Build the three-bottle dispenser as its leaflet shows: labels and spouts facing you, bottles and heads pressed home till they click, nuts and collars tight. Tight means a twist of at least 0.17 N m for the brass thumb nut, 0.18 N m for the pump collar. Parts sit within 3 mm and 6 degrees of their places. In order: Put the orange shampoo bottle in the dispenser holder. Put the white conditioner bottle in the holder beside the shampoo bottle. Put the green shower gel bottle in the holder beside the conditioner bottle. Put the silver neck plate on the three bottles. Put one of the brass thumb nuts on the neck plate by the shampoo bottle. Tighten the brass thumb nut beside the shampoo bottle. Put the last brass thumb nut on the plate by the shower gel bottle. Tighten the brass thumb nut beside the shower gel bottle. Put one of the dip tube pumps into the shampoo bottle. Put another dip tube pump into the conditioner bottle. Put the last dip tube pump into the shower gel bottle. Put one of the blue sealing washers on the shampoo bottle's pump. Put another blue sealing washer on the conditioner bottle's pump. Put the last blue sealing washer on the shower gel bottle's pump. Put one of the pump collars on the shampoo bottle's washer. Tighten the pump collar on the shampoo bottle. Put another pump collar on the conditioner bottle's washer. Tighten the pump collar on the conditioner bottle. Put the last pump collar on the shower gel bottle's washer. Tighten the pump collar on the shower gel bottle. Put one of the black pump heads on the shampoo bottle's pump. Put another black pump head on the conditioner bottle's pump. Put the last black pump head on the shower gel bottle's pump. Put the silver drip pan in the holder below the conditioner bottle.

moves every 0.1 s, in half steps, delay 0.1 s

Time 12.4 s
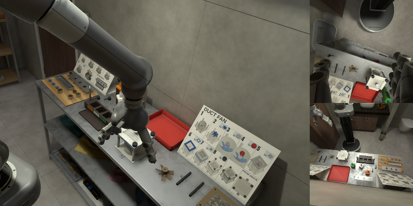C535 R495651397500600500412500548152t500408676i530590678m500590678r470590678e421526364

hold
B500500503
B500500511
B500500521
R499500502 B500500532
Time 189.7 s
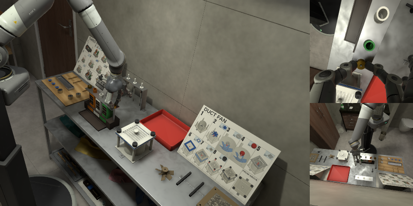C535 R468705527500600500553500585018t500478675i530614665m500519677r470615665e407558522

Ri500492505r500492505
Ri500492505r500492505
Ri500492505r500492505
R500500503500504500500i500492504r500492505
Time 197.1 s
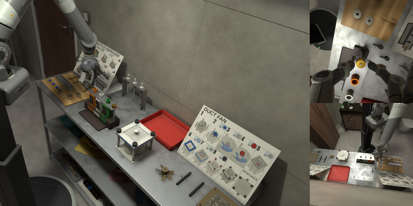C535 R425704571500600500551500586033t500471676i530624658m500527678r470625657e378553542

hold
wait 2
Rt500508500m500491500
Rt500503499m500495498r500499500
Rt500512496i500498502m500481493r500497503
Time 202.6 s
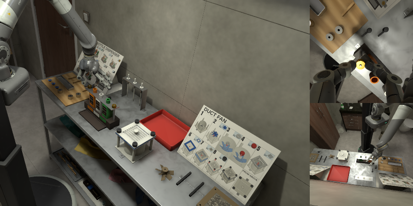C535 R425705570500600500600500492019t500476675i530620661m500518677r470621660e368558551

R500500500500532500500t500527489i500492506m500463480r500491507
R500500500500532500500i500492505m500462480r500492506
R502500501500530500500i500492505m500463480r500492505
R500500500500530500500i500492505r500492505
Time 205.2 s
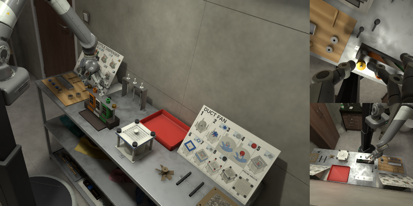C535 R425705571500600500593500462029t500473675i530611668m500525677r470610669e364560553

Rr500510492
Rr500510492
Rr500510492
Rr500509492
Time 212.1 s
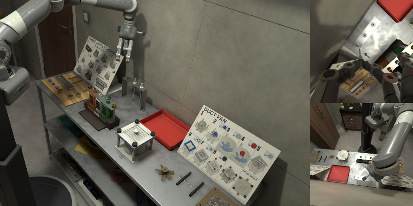C535 R473659598500600501483501402003t500485676i530598675m500511678r470598675e379577560

R427500428494500501500e416450499
R425498427
R425500427
R426500426496500502500
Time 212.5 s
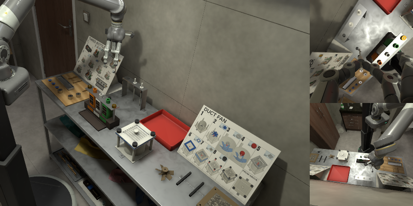C535 R457659582500600499483499402003t500485676i530598675m500511678r470598675e361565558

R426500426493500502500
R430500431
R438500440
R453500453
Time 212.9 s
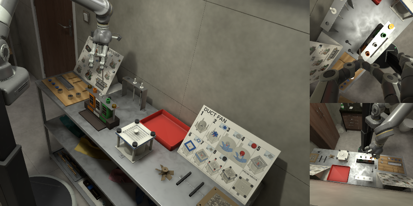C535 R441659566500600497483497402003t500485676i530598675m500511678r470598675e348555552

R468500467496500502500
R484500485
R495500496
hold
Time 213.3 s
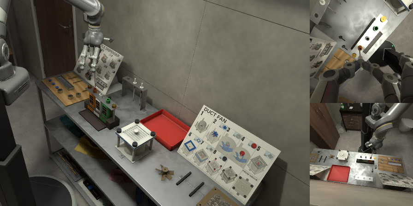C535 R435659560500600496482496402003t500485676i530598675m500511678r470598675e344553550

hold
R500514500
R500528500
R502538501
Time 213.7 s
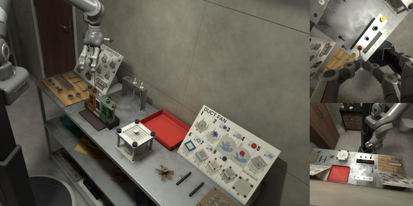C535 R435661560499600496483495402003t500485676i530598675m500511678r470598675e345555551

R502544501
R500558500
R498570499
R500576500
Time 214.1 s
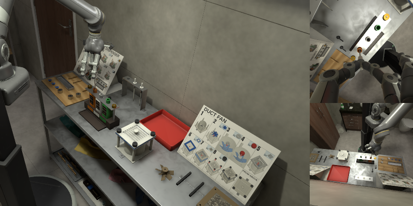C535 R435675560499600495483495402003t500485676i530598675m500511678r470598675e348560556

R500574500
R498562499
R498546499
R500524500
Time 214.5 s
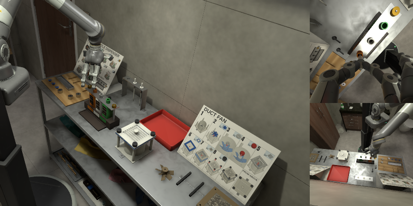C535 R435689560499600495482495402003t500485676i530598675m500511678r470598675e352567561

hold
hold
hold
hold
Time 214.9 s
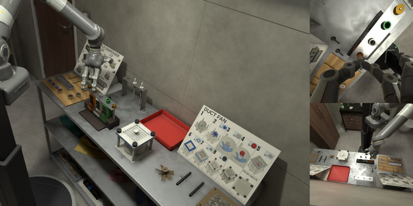C535 R435690560499600496482496402003t500485676i530598675m500511678r470598675e352568561

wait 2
R500500500
R500502500
R500508500
R500510500
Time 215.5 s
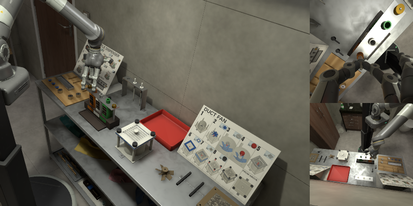C535 R435691560499600496482496402003t500485676i530598675m500511678r470598675e352568562

R500512500
R500512500
R500512500
R500510500
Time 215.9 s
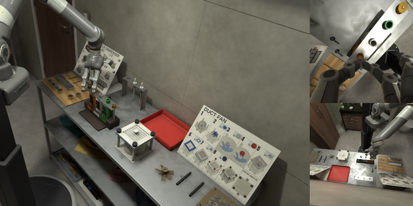C535 R435693560499600496482496402003t500485676i530598675m500511678r470598675e353570563

R500510500
R500510500
R500510500
R500510500
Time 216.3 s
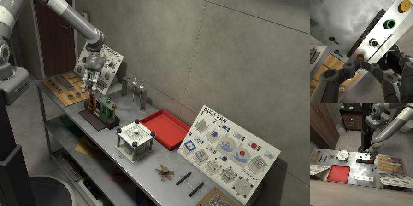C535 R435695560499600496483495402003t500485676i530598675m500511678r470598675e354571563

R500512500
R500512500
R500510500
R500508500
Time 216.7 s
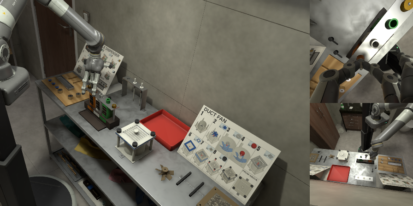C535 R435698560499600496482496402003t500485676i530598675m500511678r470598675e354572564

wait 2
Rt500507497i500499500m500490496r500499500
Rt500502499m500496499
Rt500499500i500501500m500501500r500501500
Rt500498500i500501500m500502500r500501500
Rt500497500m500503500
Rt500496500m500504500
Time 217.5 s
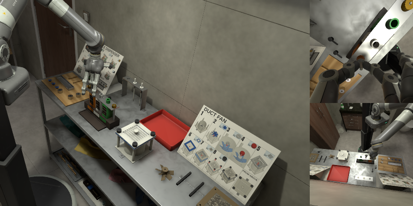C535 R435698560499600496482496402006t500483676i530599675m500513678r470598675e354573564

Rt500491500i500513492m500509500r500513492
Rt500493500i500515491r500519488
Ri500516490r500520487
Ri500514490r500514490
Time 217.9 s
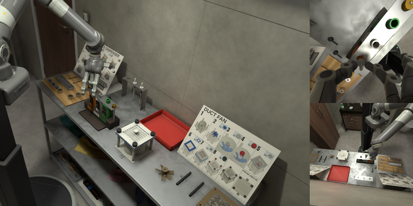C535 R435698560499600496482496402022t500476676i530612667m500522678r470615665e354573564

Ri500510492r500509493
Ri500507494r500505495
Ri500505496r500503497
Ri500505496r500504496
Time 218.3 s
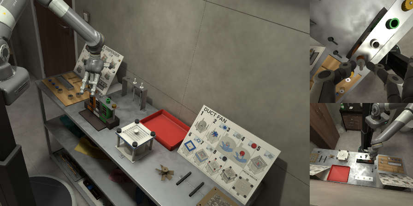C535 R435698560499600496482496402024t500475676i530620661m500522678r470621660e354573564

Rr500505496
R498496499
R498478499
R504460501i500502498
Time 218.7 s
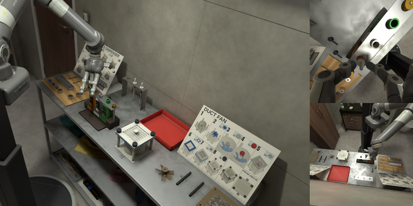C535 R435698560499600496482496402024t500475676i530623658m500522678r470624658e354571564

R524452512
R546454526500502500500
R568472539
R584492549502502501500
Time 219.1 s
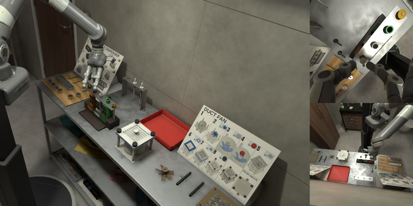C535 R442688564500600496482496402024t500475676i530623659m500522678r470625657e358571563

R590500551503502500500e567546513
R590502551504502498500e567550510
R588500553504502498500
R588500553504502498500
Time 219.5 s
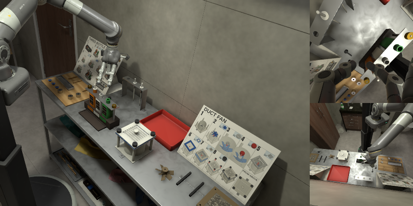C535 R464687577499600497480497402024t500475676i530623659m500522678r470625657e374582565

R590504551504502498500
R590506551506502499500
R584506549504502498500
R575506544504502498500
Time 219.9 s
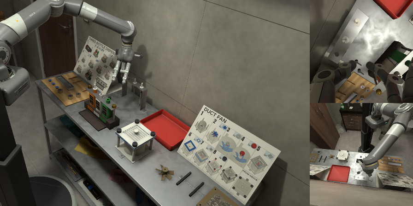C535 R481688587499600498478498402024t500475676i530623659m500522678r470625657e392594562

R558506536504502498500
R541504525
R520502513504500498500
hold
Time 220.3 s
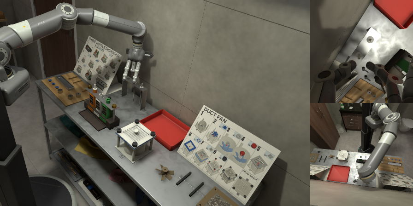C535 R492689594499600499477498403024t500475676i530623659m500522678r470625657e403603557

hold
R500500500
hold
R500508500
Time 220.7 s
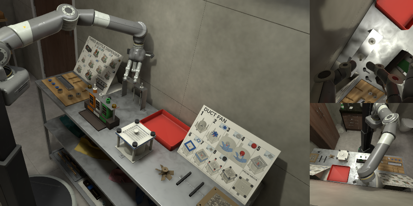C535 R493689594500600500477500403024t500475676i530623659m500522678r470625657e402602557

R500522500
R500536500
R500544500
R500540500
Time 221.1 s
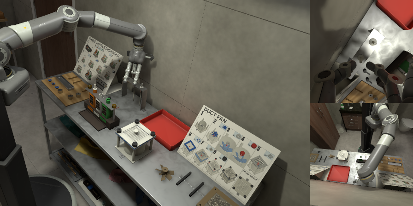C535 R492695594500600500477500403024t500475676i530623659m500522678r470625657e403606558

R500528500
R500516500
R500508500
hold
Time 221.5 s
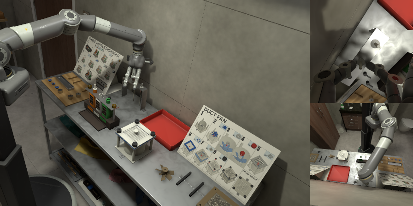C535 R493701594500600500477500403024t500475676i530623659m500522678r470625657e404608558

hold
hold
Rt500505500i500502498m500495500
hold
Rm500495500
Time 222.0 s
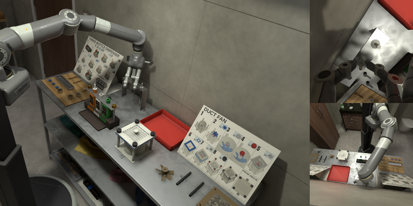C535 R493701594500600500477500403020t500477676i530622659m500520678r470625657e404608558

Rt500505500m500494500
Rt500505500m500495500
Rm500494500
Rt500505500m500494500
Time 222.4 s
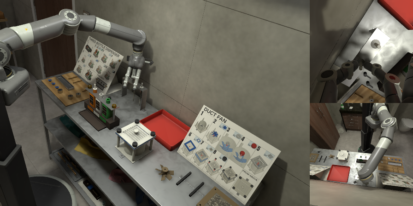C535 R493701594500600500477500403008t500482676i530622660m500514678r470625657e404608558

Rt500505500m500494500
Rt500501499m500496498r500499501
Rt500504498i500500499m500491496r500497503
Rt500508496i500496503m500486493r500493506
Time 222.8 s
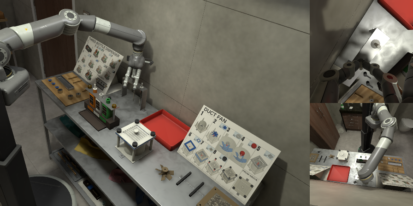C535 R493701594500600500477500403004t500484676i530620661m500511678r470624658e404608558

Rt500509496i500493506m500486493r500492507
R498492499t500510496i500493505m500485493r500492507
R498480499i500495504m500486494r500492506
R500466500i500496503r500492506
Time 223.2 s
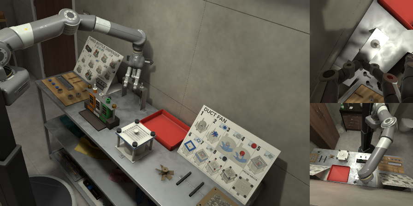C535 R492699594500600500477500403002t500485675i530611668m500510678r470615665e403607558

R500456500i500494504r500493505
R500440500i500497502r500494504
R500424500r500498502
R500412500i500499501r500498501
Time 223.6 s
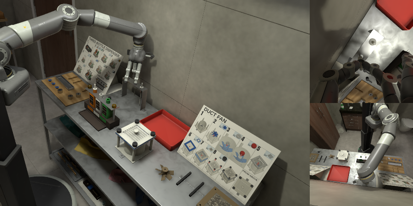C535 R493683594500600500477500403002t500485675i530607671m500511678r470608670e402600557

R500406500
R500408500r500499500e500468490
R498418499i500501499e500474490
R498434499
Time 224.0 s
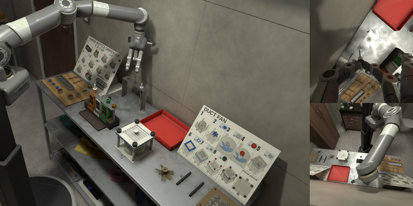C535 R492664594500600500477500403002t500485675i530606671m500511678r470601674e401592555

R500448500
R501470498i500497502
R500488500
hold
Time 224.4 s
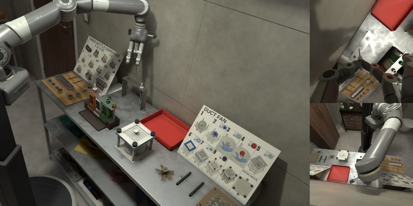C535 R493659594500600500477500403002t500485675i530606672m500511678r470601674e402590553

hold
Ri500501499
R493500492
R479500478
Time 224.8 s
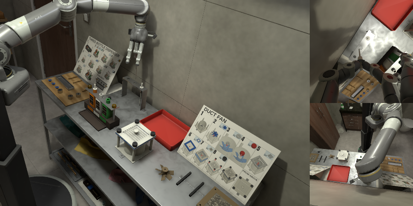C535 R492659593500600500477500403002t500485675i530604672m500511678r470601674e401589554

R459498462i500498501
R443498447497500500500
R434500435i500496502r500507496
R430502431494500501500
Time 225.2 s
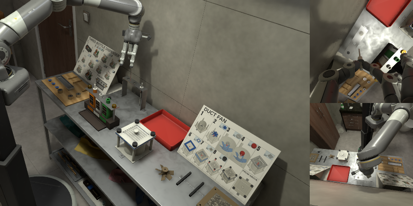C535 R481659582500600500477500403002t500485675i530603673m500511678r470602674e386577557

R427500428e424452506
R425498427493500502500i500497501
R426500426
R426500426495500503500i500497501
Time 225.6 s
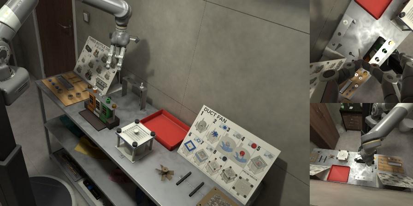C535 R465659566500600498477498403002t500485675i530599675m500511678r470607671e370565556

R428500427495500503500i500496502
R433500433
R443500444494500501500
R457500458
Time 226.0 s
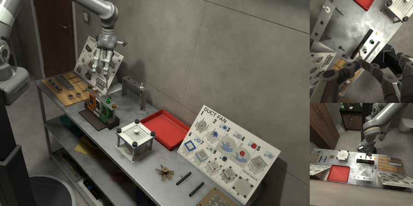C535 R450659552500600496477496403002t500485675i530595676m500511678r470607671e357557552

R474500474496500502500
R492500488
hold
hold
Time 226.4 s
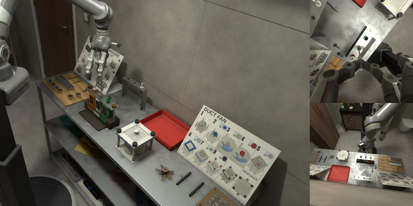C535 R447659548499600494477494403002t500485675i530595677m500511678r470607671e355555551

hold
R500514500
R500528500
R500538500
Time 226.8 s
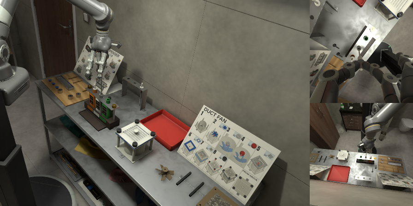C535 R447662548499600494477494403002t500485675i530595677m500511678r470607671e356557552

R499544502
R500558500
R500570500
R500576500
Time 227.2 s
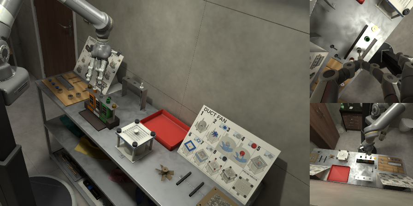C535 R447675549498600494477493403002t500485675i530595677m500511678r470607671e359562557

R498576499
R498562499
R500546500
R500524500
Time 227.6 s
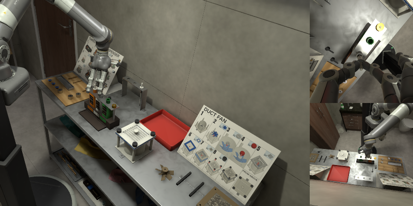C535 R447689548498600494477493403002t500485675i530595677m500511678r470607671e363569561

hold
hold
hold
hold
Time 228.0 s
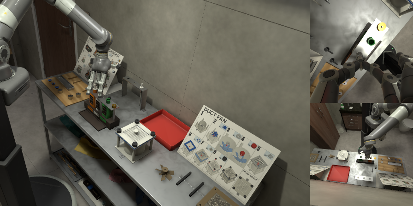C535 R446690548499600494477494403002t500485675i530595677m500511678r470607671e363570561

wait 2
R500502500
R500508500
R500512500
R500510500
R500510500
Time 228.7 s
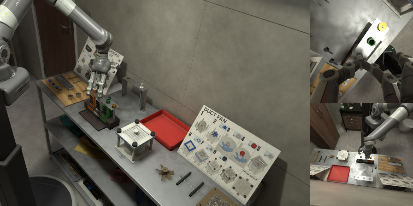C535 R446692548499600494477494403002t500485675i530595677m500511678r470607671e364571562

R500512500
R500512500
R500510500
R500510500
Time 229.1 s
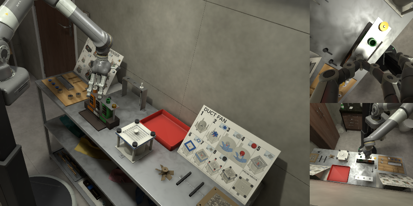C535 R447695548499600494477494403002t500485675i530595677m500511678r470607671e365572562

R500510500
R500512500
R500512500
R500510500
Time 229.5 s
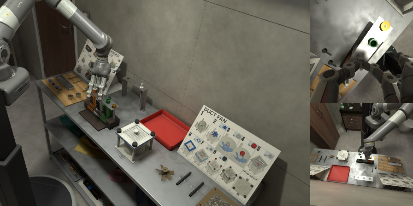C535 R447697548499600494477494403002t500485675i530595677m500511678r470607671e365574563

R500510500
R500508500
hold
hold
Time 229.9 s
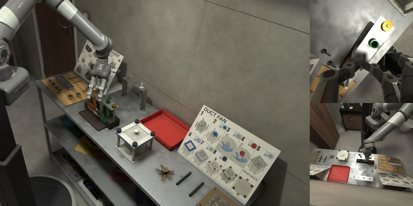C535 R447698548499600494477494403002t500485675i530595677m500511678r470607671e366575563

Rt500504498m500493497r500501500
Rt500501500m500499500
Rt500498500m500501500
Rt500497500m500503500
Rt500496500m500504500r500498501
